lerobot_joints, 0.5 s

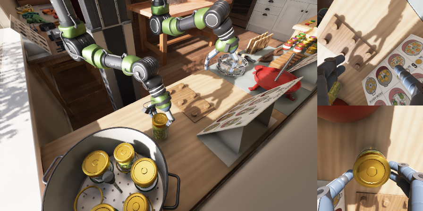R joints -20 -5 101 -9 -57 -166, 480 -89 133, 0 0 -100, -99 -15 0, 65, tips 0 -39 145, 12 43 147, -12 43 147. L joints 2 -4 119 -20 -80 -151, 479 275 242, 0 0 -100, 83 56 0, 100, tips 0 59 145, 12 -58 147, -12 -58 147. Torso joints 792. Base. Camera 787 -332 641, -54 41 -73, 62 79 -2
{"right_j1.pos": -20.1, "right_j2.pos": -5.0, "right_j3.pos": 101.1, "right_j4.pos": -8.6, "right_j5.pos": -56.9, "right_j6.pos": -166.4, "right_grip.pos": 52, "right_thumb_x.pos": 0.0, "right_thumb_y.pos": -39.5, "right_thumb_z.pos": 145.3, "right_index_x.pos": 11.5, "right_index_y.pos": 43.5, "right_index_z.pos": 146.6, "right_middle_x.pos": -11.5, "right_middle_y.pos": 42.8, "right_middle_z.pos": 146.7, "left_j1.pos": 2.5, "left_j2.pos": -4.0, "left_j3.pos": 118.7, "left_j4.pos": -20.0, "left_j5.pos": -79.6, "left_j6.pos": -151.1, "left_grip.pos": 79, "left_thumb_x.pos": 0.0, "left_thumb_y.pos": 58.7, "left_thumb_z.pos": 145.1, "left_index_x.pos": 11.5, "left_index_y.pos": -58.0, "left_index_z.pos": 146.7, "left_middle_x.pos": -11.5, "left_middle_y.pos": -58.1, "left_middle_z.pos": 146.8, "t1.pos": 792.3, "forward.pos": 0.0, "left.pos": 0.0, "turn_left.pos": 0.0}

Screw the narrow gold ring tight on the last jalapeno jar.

{"right_j1.pos": -27.1, "right_j2.pos": 0.6, "right_j3.pos": 94.1, "right_j4.pos": -37.6, "right_j5.pos": -80.4, "right_j6.pos": -109.1, "right_grip.pos": 39, "right_thumb_x.pos": 0.0, "right_thumb_y.pos": -9.4, "right_thumb_z.pos": 137.3, "right_index_x.pos": 11.5, "right_index_y.pos": 14.5, "right_index_z.pos": 141.6, "right_middle_x.pos": -11.5, "right_middle_y.pos": 14.8, "right_middle_z.pos": 141.7, "left_j1.pos": 2.4, "left_j2.pos": -4.0, "left_j3.pos": 118.6, "left_j4.pos": -20.0, "left_j5.pos": -79.6, "left_j6.pos": -151.1, "left_grip.pos": 79, "left_thumb_x.pos": 0.0, "left_thumb_y.pos": 59.0, "left_thumb_z.pos": 145.1, "left_index_x.pos": 11.5, "left_index_y.pos": -58.6, "left_index_z.pos": 146.7, "left_middle_x.pos": -11.5, "left_middle_y.pos": -58.5, "left_middle_z.pos": 146.7, "t1.pos": 792.1, "forward.pos": 0.1, "left.pos": 0.0, "turn_left.pos": 0.0}
